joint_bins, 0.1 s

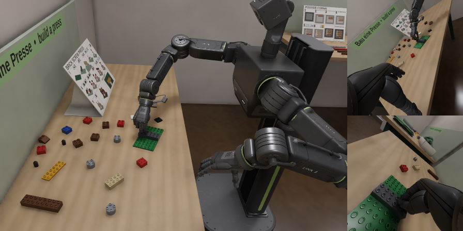R joints 92 22 -115 85 105 -30 -17, 537 18 39, 0 0 -100, 32 95 0, 0, tips 13 39 102, 21 40 105, 5 39 104, -8 34 52, -17 33 47. L joints 113 118 -95 122 107 -77 -30, 311 440 203, 0 0 -100, -82 57 0, 81, tips 13 10 103, 18 -89 104, 3 -90 105, -11 -90 102, -24 -88 86. Torso joints 616. Base. Camera 520 915 737, -10 -82 -56, -99 7 8

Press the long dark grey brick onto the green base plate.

127 128 128 127 128 128 127 1 127 123 130 128 130 129 129 129 129 128 128 128 128 128 126 128 128 128 128 128 128 128 255 128 128 128 128 128 128 128 128 128 128 128 128 128 128 128 128 128 128 128
